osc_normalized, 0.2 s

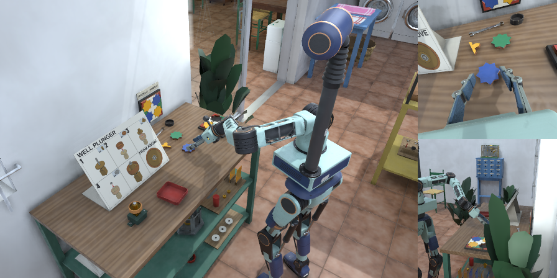R 546 295 51, 64 35 -68, 47 -88 -1, 69. Base. Camera -627 1073 1153, 64 -48 -61, -60 -80 0

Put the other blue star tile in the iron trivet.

[0.012, 0.006, -0.069, 0.005, -0.004, 0.007, 0.06, 0.000, 0.000, 0.000]
